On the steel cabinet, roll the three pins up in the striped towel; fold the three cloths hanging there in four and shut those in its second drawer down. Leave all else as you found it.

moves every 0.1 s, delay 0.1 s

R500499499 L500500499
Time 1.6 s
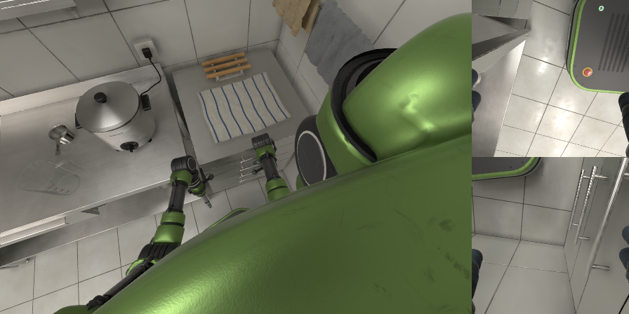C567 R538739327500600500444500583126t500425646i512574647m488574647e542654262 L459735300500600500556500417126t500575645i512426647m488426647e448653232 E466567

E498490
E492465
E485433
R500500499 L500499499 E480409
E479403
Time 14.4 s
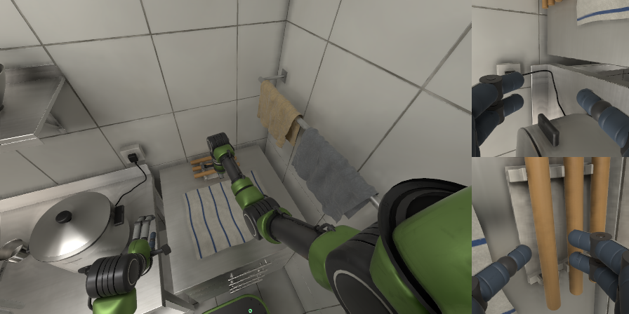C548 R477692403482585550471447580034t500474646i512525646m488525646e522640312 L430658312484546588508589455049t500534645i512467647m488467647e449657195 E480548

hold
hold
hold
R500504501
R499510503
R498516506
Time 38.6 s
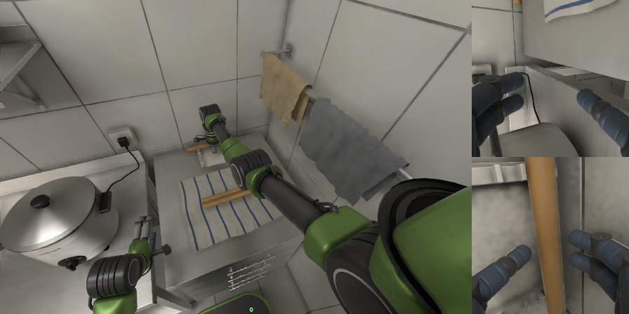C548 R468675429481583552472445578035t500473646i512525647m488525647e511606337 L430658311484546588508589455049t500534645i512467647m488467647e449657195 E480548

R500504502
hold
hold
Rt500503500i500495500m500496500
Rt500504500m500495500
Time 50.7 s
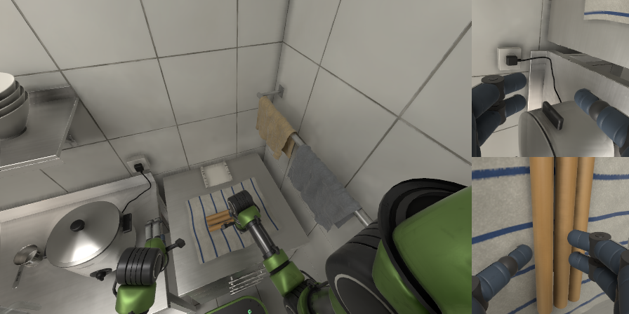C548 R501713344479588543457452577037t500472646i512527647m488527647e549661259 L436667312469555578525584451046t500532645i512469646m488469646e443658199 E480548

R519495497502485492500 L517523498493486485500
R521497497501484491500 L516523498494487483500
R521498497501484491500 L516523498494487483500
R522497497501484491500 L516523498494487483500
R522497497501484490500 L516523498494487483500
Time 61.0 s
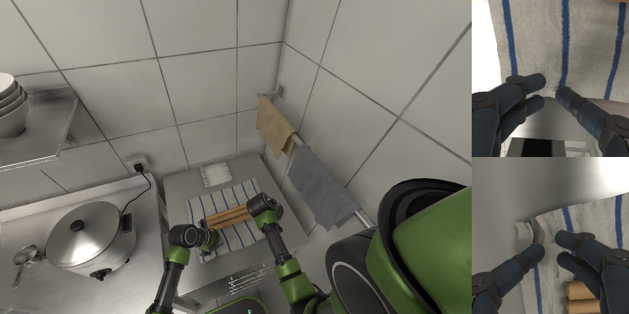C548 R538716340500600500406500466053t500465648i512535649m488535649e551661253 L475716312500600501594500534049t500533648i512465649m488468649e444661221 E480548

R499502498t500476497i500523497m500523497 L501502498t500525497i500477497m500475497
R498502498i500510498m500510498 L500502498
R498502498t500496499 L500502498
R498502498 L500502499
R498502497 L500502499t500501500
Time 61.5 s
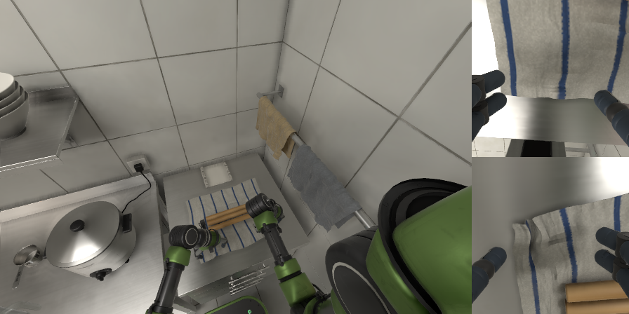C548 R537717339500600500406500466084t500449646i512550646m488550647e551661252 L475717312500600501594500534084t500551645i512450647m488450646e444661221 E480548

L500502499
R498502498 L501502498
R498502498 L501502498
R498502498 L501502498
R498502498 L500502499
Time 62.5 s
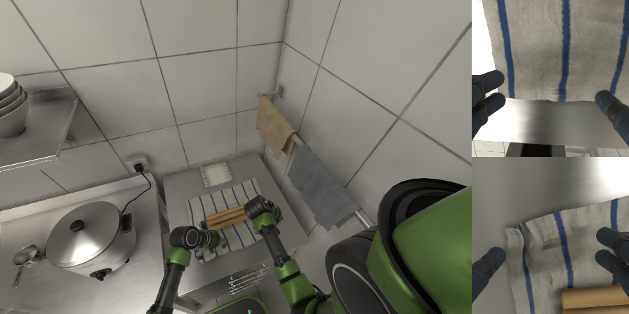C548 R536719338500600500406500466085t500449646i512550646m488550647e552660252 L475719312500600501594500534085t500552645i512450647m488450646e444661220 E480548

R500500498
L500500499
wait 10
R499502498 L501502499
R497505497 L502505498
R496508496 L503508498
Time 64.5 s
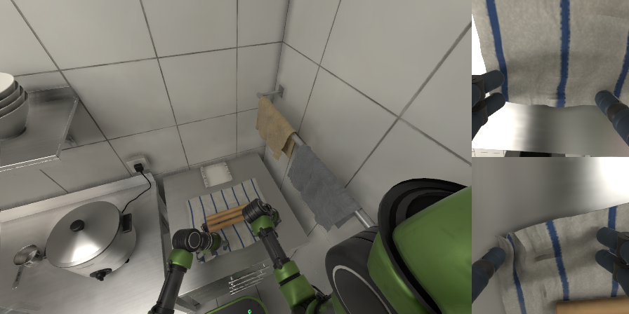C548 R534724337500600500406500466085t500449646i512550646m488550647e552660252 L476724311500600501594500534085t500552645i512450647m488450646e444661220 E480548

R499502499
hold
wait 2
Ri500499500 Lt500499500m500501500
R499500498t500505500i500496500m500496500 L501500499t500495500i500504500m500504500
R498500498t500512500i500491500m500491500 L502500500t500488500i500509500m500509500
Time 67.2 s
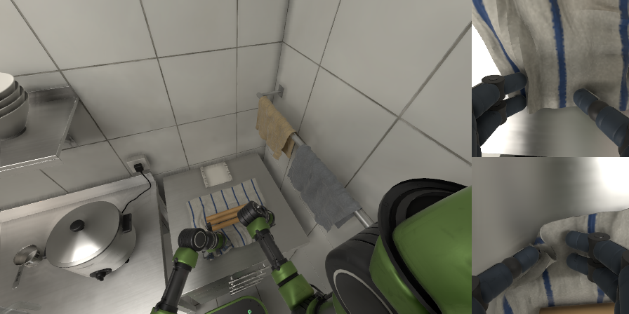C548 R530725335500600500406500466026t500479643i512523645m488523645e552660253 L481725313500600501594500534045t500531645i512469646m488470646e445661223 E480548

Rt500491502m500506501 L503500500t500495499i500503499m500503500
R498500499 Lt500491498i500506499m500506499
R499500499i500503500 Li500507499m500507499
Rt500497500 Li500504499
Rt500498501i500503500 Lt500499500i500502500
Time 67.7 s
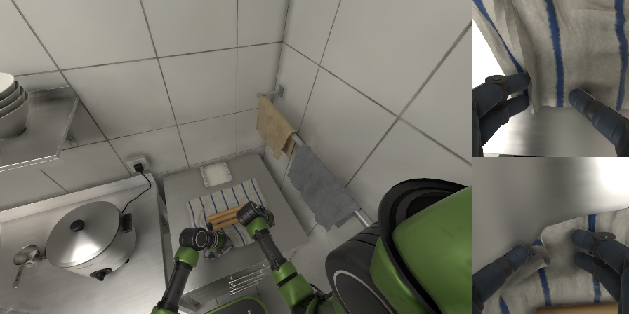C548 R529725335500600500406500466041t500470645i512528646m488529646e552660253 L481725313500600501594500534032t500524644i512475646m488475646e445661223 E480548

Rt500498501 Lt500508502i500495501m500495501
Ri500501500 Lt500508502m500493501
Ri500499500 Lm500492502
Ri500499500 Lm500494501
hold
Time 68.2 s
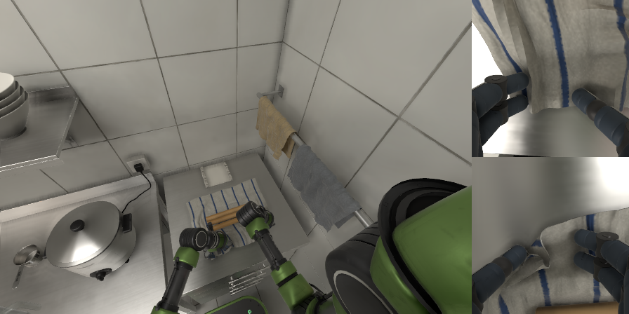C548 R529725335500600500406500466044t500469646i512530646m488529646e552660253 L482724313500600501594500534043t500530645i512471647m488470647e445661223 E480548

hold
Rt500502500i500498500m500498500 Lt500498500i500502500m500500501
R501499499t500506498i500496499m500496499 L499500499t500496499i500503499m500503499
Rt500512496i500492498m500491498 Lt500490497i500508498m500508498
Rt500518495i500487497m500487497 Lt500484495i500512497m500513497
Lt500485495i500512497m500513497
Rt500497503i500501502m500501502 Lt500491498i500508499m500508499
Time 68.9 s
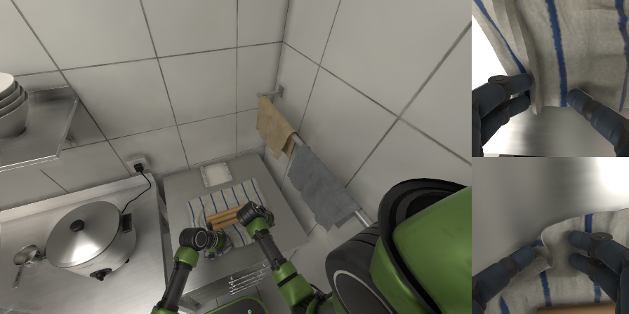C548 R529724335500600500406500466020t500483642i512520644m488519644e552660253 L481725313500600501594500534023t500518642i512479644m488478645e445661223 E480548

R501499499i500504503 Lt500508504i500496502m500497502
Rt500493503m500505502 L499499499t500508505i500496503m500497503
R501499500t500501500i500499500m500499500 Lt500505503i500497502m500497502
Rt500499500i500499500m500501500 Lt500502501i500499501m500500501
Rt500502499i500497499m500498499 L499500498t500498500i500502500m500502500
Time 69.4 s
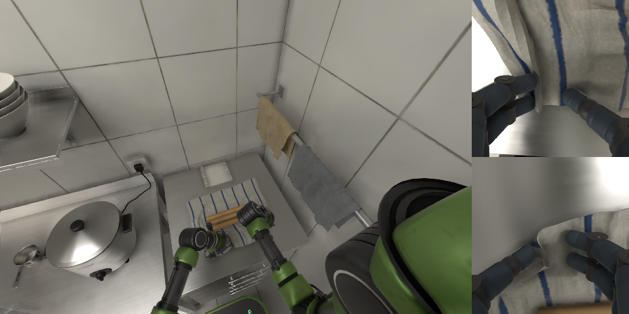C548 R530724335500600500406500466025t500479645i512521646m488521646e552660253 L481724313500600501594500534024t500520645i512480646m488479646e445661223 E480548

Rt500501501i500497500m500498500 Lt500493498i500505499m500506499
R501500499t500503500 Lt500487496i500510497m500510497
Rt500508498i500494499m500494499 L499499499t500486495i500511497m500511497
Rt500501500i500499500m500499500 Lt500492497i500507498m500507498
Rt500503499i500497499m500498499 Lt500510504i500494503m500494503
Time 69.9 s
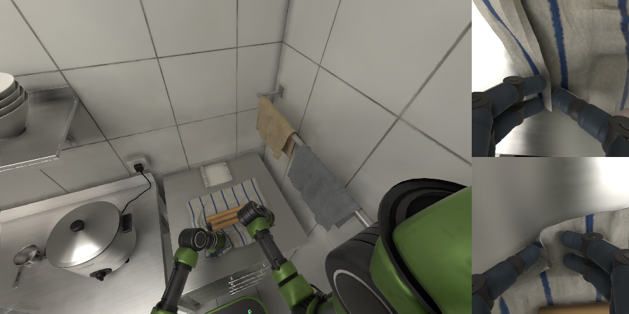C548 R530724335500600500406500466015t500484644i512516646m488517646e552660252 L481724313500600501594500534000t500507641i512490644m488490644e445661223 E480548

Rt500496502i500502501m500501501 Li500492503m500492503
Rt500499501i500500501 L500500499t500509504i500495502m500495502
Rt500504499i500497499m500497500 Lt500502501
R501499500t500501500i500499500m500499500
Rt500505499i500495499m500496499 Lt500496498i500503499m500503499
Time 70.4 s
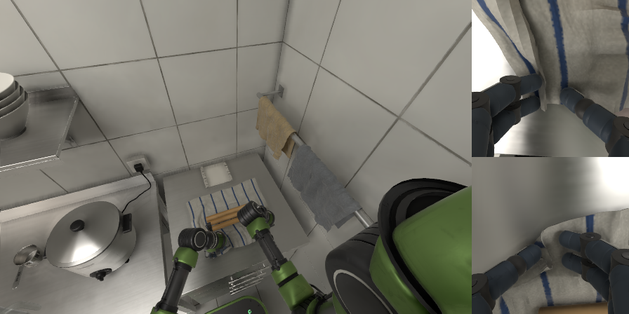C548 R530724335500600500406500466014t500485644i512515646m488516646e552660252 L481724313500600501594500534016t500517645i512484646m488484646e445661223 E480548

Rt500508497i500493498m500493498 Lt500494498i500505499m500505499
Rt500498501i500501501m500500501 Li500504499m500504499
Rt500498502i500501501m500500501 Lt500495499i500504499m500504499
Rt500498502i500501501m500501501 L499499499t500492497i500507498m500507498
Rt500501501m500498501 Lt500490496i500508497m500508497
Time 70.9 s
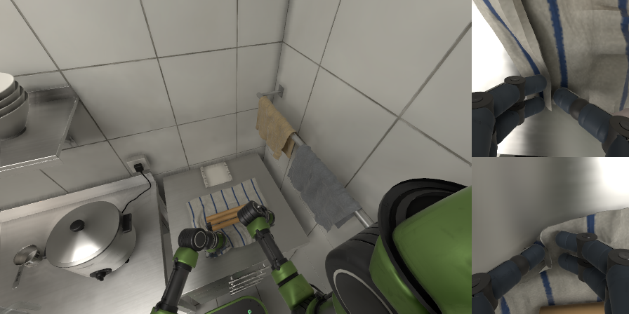C548 R530724335500600500406500466011t500486645i512513646m488514646e552660252 L481725313500600501594500534003t500510643i512490645m488490645e445661222 E480548

Rt500503499i500497499m500497499 Lt500490496i500508497m500508497
R501500499t500509496i500493497m500492497 L499500499i500506498m500506498
Rt500513494i500489496m500489496 Lt500495498
Rt500512495 Lt500494498m500506498
Ri500493498m500493498 Lt500493497i500507498m500507498
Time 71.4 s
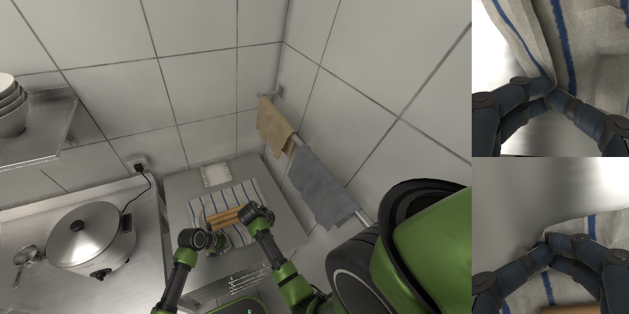C548 R530724335500600500406500466000t500497641i512505643m488505644e552660252 L480725313500600501594500534000t500506642i512493644m488493644e445661222 E480548

Rt500496504i500502503m500501503
Rt500496504i500501503m500501503 Lt500492496m500508497
Rt500498503i500500502m500499502 Li500507497
Rt500502502i500497501m500496501
Rt500503501i500496500m500495500 L500499499
Rt500504500i500495500
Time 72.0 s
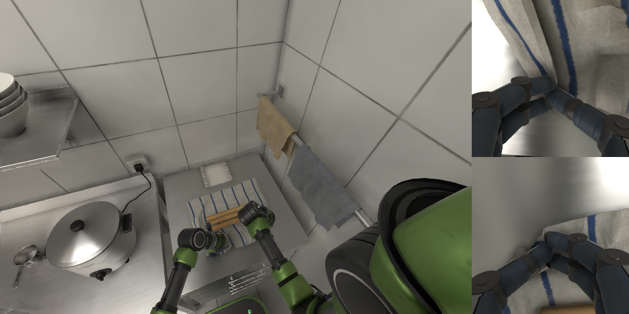C548 R530724335500600500406500466000t500494646i512505647m488505647e552660252 L480725313500600501594500534000t500506642i512494644m488493645e445661222 E480548

Rt500504498i500497499m500496498
Rt500510495i500492496m500491496
Rt500516492i500488494m500486494
Rt500516491i500487493m500486493
Ri500488494
Rm500487493
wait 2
R500497499
R500495500
R500491500
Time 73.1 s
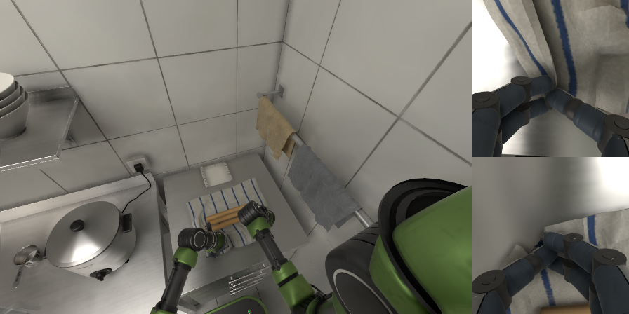C548 R530724335500600500406500466000t500498644i512502646m488502647e552660252 L480724313500600501594500534000t500506642i512494644m488493645e445661222 E480548

R500488500
R500487501
R500487500
R500488500
R499490500
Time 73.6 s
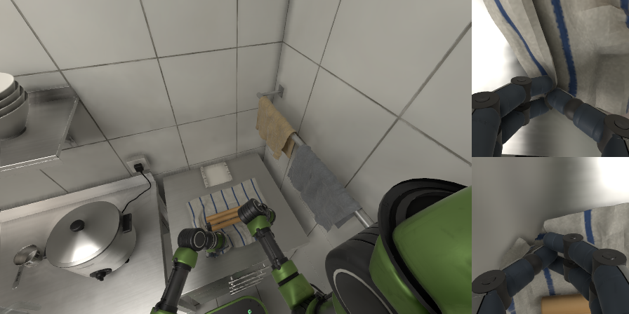C548 R530720336500600500406500466000t500498644i512502646m488502647e552660252 L480724313500600501594500534000t500506642i512494644m488493645e445661222 E480548

Rt500497501i500501500m500502500
hold
Rt500499500m500501499
Rt500501500i500499500m500499499
hold
Rt500502499i500498499
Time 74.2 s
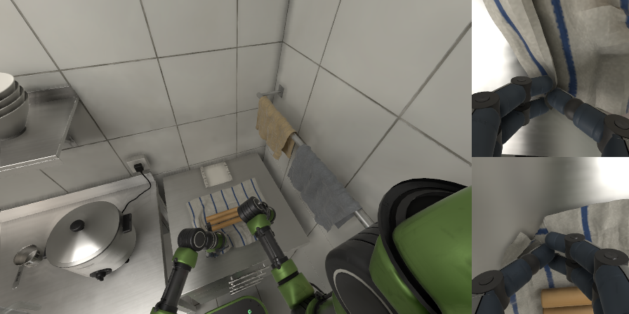C548 R530718336500600500406500466000t500495645i512504647m488504647e552660253 L480724313500600501594500534000t500506642i512494644m488493645e445661222 E480548

Rt500501500i500499500
hold
Rt500501500
Rt500501500m500499500
Rt500500499i500499499
Rt500500499m500499500
Rt500500499
Rt500502500i500499499m500498499
Rt500502500i500498499
hold
Rt500501500i500499500m500499500
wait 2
Rt500500499i500499500m500499499
Rt500500499m500500499
hold
Rt500502500i500498499m500499499
Rm500498499
hold
Rt500501500m500499500
Ri500499500
Rt500498500i500501500m500501500
Rt500485502i500515502m500514502
Rt500467501i500528501m500529501
Rt500464500i500539499m500533500
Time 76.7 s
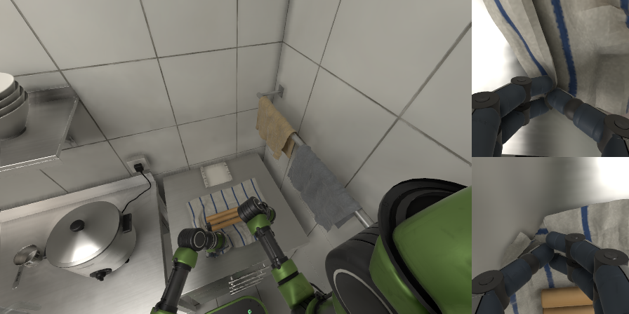C548 R530718336500600500406500466005t500488647i512510648m488510648e552660253 L480724313500600501594500534000t500506642i512494644m488493645e445661222 E480548

Rt500472498
Rt500484498m500519498
Rt500493499m500511499
hold
Ri500501500
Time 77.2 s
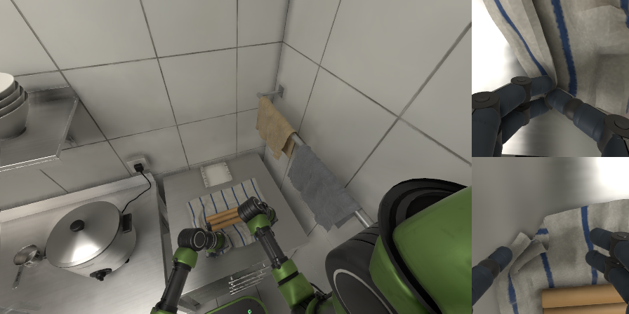C548 R530718336500600500406500466073t500454645i512545646m488544647e552660253 L480724313500600501594500534000t500506642i512494644m488493645e445661222 E480548

hold
hold
R500499499
hold
hold
hold
R499499499
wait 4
R499500499
hold
hold
R499499498
hold
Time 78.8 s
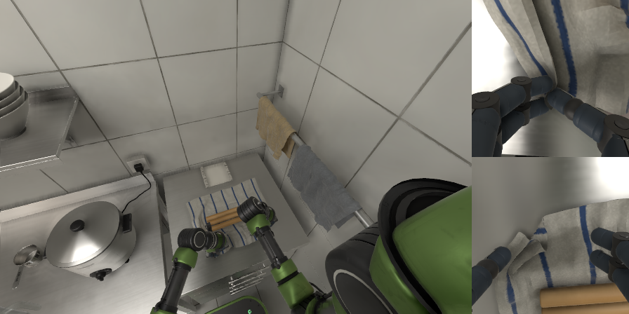C548 R530718336500600500406500466074t500454645i512545646m488545647e552661253 L480724313500600501594500534000t500506642i512494644m488493645e445661222 E480548

hold
hold
hold
R499500499
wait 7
R500499500500502500500t500507500i500493500m500493500
R501500501500505500500t500512500i500488500m500488500
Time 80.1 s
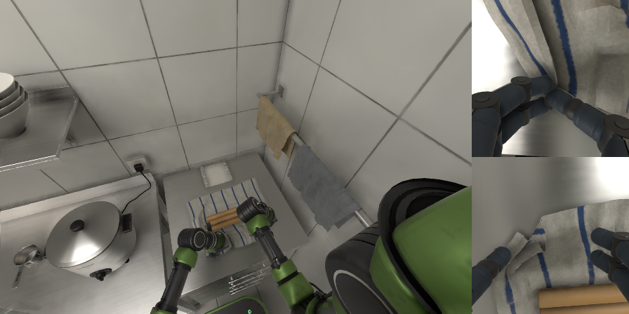C548 R529718336500600500406500466074t500454645i512545646m488545647e552661253 L480724313500600501594500534000t500506642i512494644m488493645e445661222 E480548

R502500503500509500500t500512500i500488500m500488500
R503501505500512500500t500511500i500489500m500489500
R504501506500514500500t500504500i500496500m500497500
R504501507500515500500t500503500i500497500m500497500
R505501507500515500500t500504499i500497499m500497499
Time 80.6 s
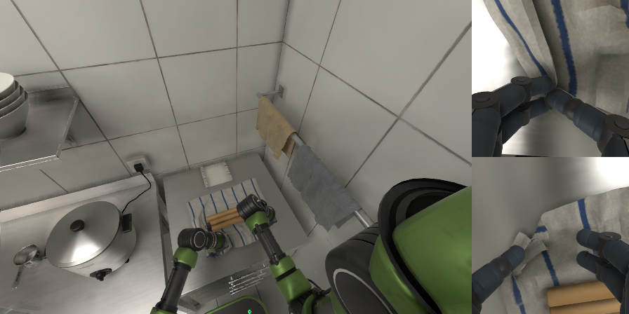C548 R530718338500600500402500479047t500468646i512532647m488532647e550661257 L480724313500600501594500534000t500506642i512494644m488493645e445661222 E480548

R504501507500515500500t500510498i500493499m500492499
R505501507500515500500t500503500i500498500m500498500
R505502506500516500500t500498501
R504501507500516500500
R504501507500515500500
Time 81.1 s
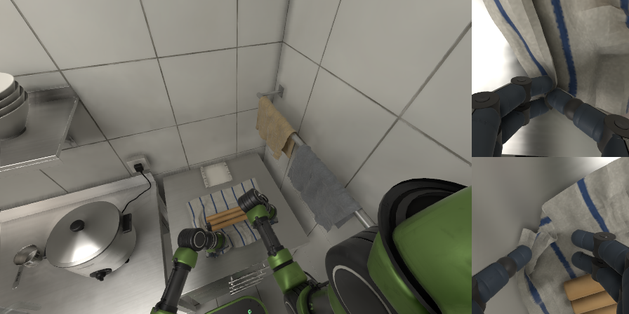C548 R532719341499600500400499503040t500471646i512528646m488528647e548661262 L480724313500600501594500534000t500506642i512494644m488493645e445661222 E480548

R504502507500515500500
R504502506500513500500
R503505504500510499500
R502506502500507499500
R501509500
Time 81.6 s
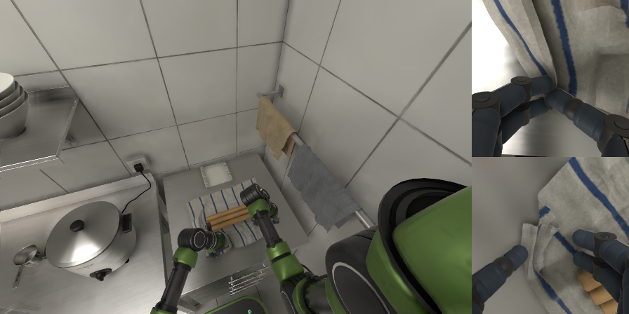C548 R533721344500600500402500519041t500470646i512529646m488528647e546661266 L480724312500600501594500534000t500506642i512494644m488493645e445661222 E480548

R501509499
R500509499
R500507499
hold
hold
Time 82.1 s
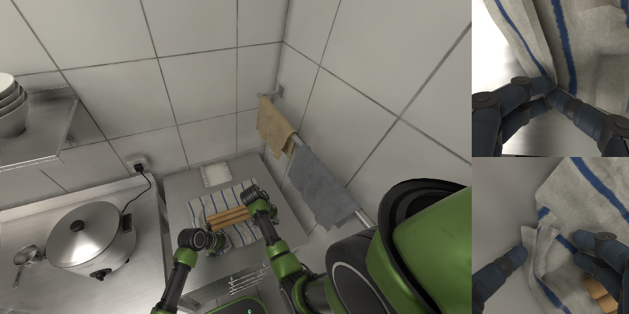C548 R534724344500600500402500521041t500470646i512529646m488529647e546661267 L480724312500600501594500534000t500506642i512494644m488493645e445661222 E480548

hold
R500500499
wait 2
R500500499501500502500
R500500499501500503500
hold
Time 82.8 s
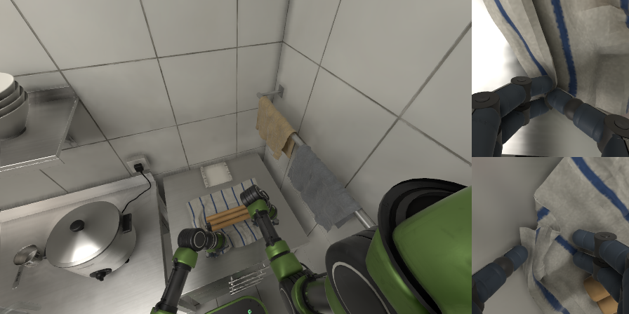C548 R534725344499600500402499521041t500470646i512529646m488528647e546661266 L480724312500600501594500534000t500506642i512494644m488493645e445661222 E480548

Rt500501500
R501500499t500505499i500497500m500497500
Rt500509498i500494499m500494499
R501500499t500514496i500490498m500490498
R501500499t500512497i500490498m500490498
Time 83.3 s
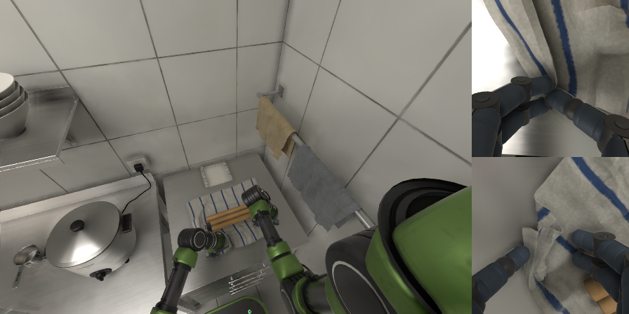C548 R534725344498600500402498521028t500478644i512524646m488523646e546661266 L480725312500600501594500534000t500506642i512494644m488493645e445661222 E480548

R502499499t500511497i500490498m500490498
Rt500497502i500501501m500501501
R502499499t500501501i500498500m500498500
Rt500503500i500496500m500496500
Rt500507498m500494499
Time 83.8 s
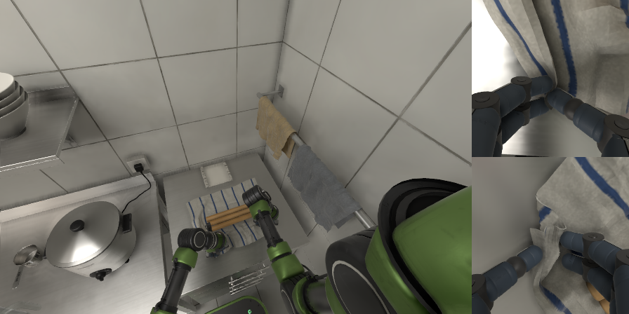C548 R534725344498600501402498521017t500484643i512518645m488518645e546661266 L480724312500600501594500534000t500506642i512494644m488493645e445661222 E480548

R501499499m500495499
Rt500506499i500495499m500494499
R502499498t500503500i500497500m500496500
Rt500501501m500499500
Rt500498502i500500501m500501501
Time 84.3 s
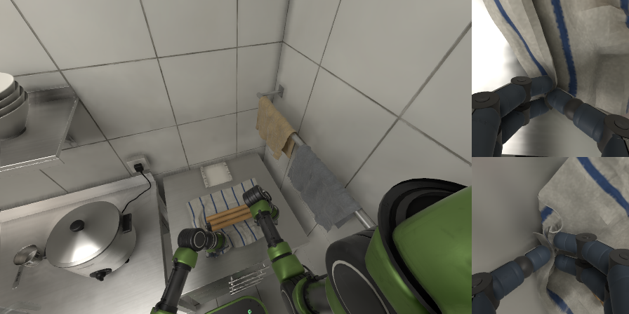C548 R535725343498600501402498521001t500492642i512511644m488510644e547661265 L480724312500600501594500534000t500506642i512494644m488493645e445661222 E480548

Rt500497502i500501501
Rt500497502i500502501m500502501
hold
Rt500498501i500502501
Rm500501501
Rt500502499i500498500m500498500
Rt500508497i500494498m500494498
Rt500513494i500489496m500490496
Rm500491496
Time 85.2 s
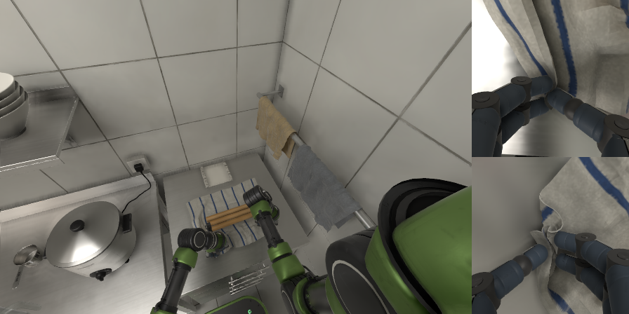C548 R535725343498600501402498521000t500494642i512509645m488508644e547661265 L480724312500600501594500534000t500506642i512494644m488493645e445661222 E480548

Rt500508496i500492497m500492497
Rm500493498
hold
Rt500508497
hold
Rm500493497
Ri500492497
Rt500509496m500492497
hold
L499499499
R501498500500499501500 L499497499
R501495500500498501500i500491497 L498494500
R502492500500497501500 L498490500
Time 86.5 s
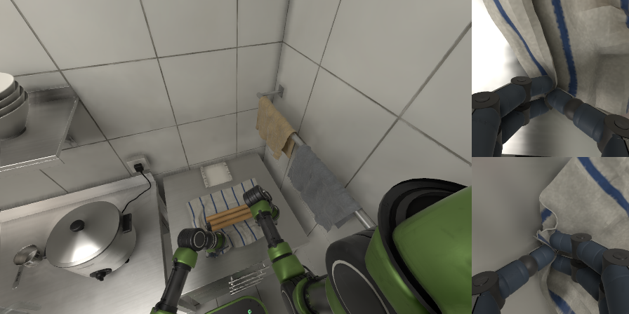C548 R535724344497600500402497520000t500495642i512508645m488507645e547661265 L480724313500600501594500534000t500506642i512494644m488493645e445661222 E480548

R502490500500497501500 L497488501
R502488500500497501500i500491496m500492497 L497487501
R502488500501496501500 L496487501
R502488500501496501500 L496487501
R502488501501496500500 L496487501
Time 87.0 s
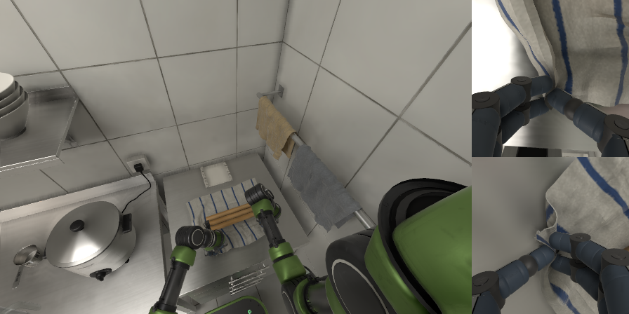C548 R536720344495600501401495515000t500495642i512507645m488506645e547661264 L479719313500600501594500534000t500506642i512494644m488493645e445661222 E480548

R502488501500496500500 L497487501
R502489500 L497488501
R502491500500497501500 L498490501
R501494500 L498493500
hold
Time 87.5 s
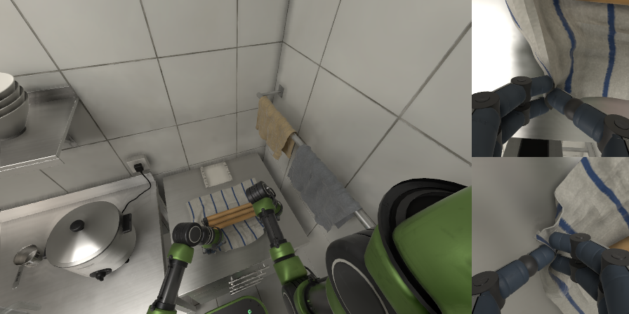C548 R537716344495600501401495511000t500495642i512507645m488506645e547661263 L478715314500600501594500534000t500506642i512494644m488493645e445661223 E480548

R500498499
hold
hold
R500498500500499500500 L499498500
R501497501500497500500 L497496502
R501496504500495499500 L494494504
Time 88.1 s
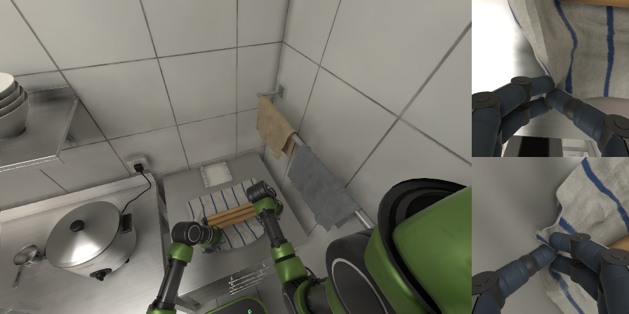C548 R537716345495600501401495510000t500495642i512507645m488506645e547661263 L477714314500600501594500534000t500506642i512494644m488493645e445661223 E480548

R502495506500493499500 L492492506
R502494507500491498500 L490490508
R502493508500490498500 L489488509
R501492509500490498500 L488488510
R501492509500490498500 L488488511
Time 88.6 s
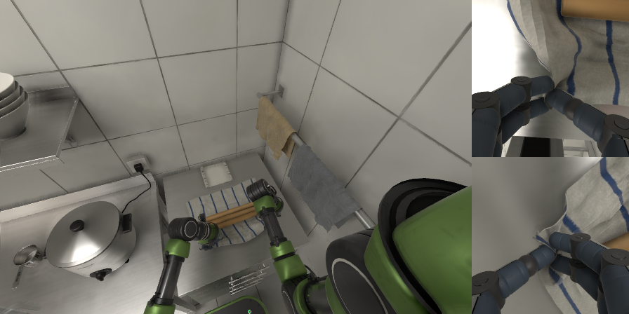C548 R538713348497600500400497498000t500495642i512507645m488506645e547661265 L473710318500600501594499534000t500506642i512494644m488493645e445661226 E480548

R501493510500490498500 L488489511
R500494510500491498500 L488490513499500500500
R499495511500492499500 L489492514
R497495512500492499500 L490493515
R497495513499493499500 L490494516499500500500
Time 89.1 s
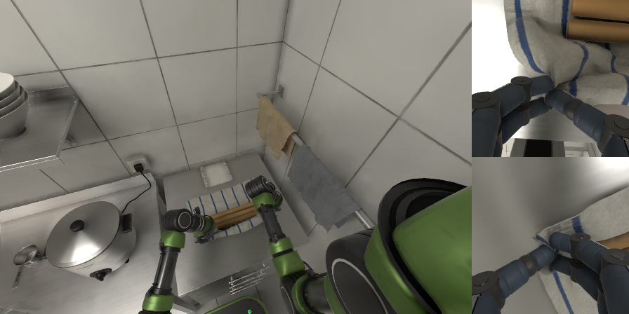C548 R537711352499600499401499486000t500495642i512507645m488506645e546661268 L469707322500600500594500534000t500506642i512494644m488493645e445660232 E480548

R497495513499493499500 L491494516499500500500
R497496513499493499500 L490495516498500500500
R497496513499493499500 L490495516
R497496513499493499500 L490495516498500499500
R497497513498494499500 L491496516498500499500i500507497
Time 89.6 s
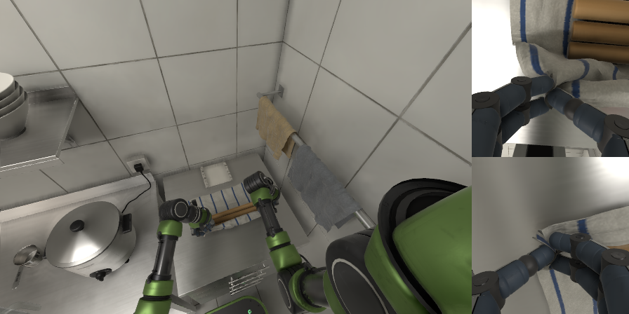C548 R536710357500600497403500477000t500495642i512508645m488506645e544660273 L465705329501600498594500534000t500506642i512494644m488493645e445659239 E480548

R496499512497495499500 L491499517497500499500
R496500513497496498500 L492502517496500499500
R496501512496496498500t500510496 L492504517496500499500
R496501513495497498500 L492505517495500498500
R495502513495497499500m500491496 L492505517495500498500
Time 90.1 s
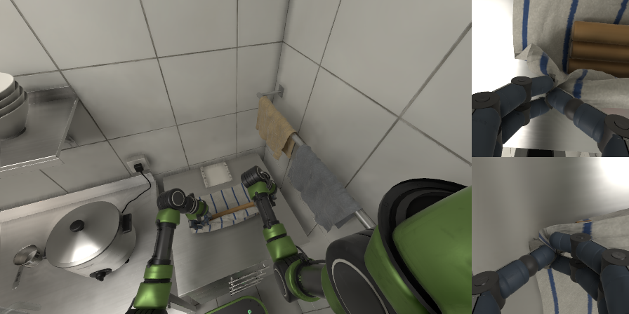C548 R534710363503600492405500470000t500495643i512508646m488507645e542659280 L462706337503600492594500534000t500506642i512494644m488493645e444657249 E480548

R495502513495497499500i500490496 L492505517495500498500
R495502512495497498500i500489496 L493505517495500498500
R496501511495497498500t500510495 L493505515496500499500
R497501509 L494504512497500499500
R497501506497499499500m500490496 L496503509498500499500
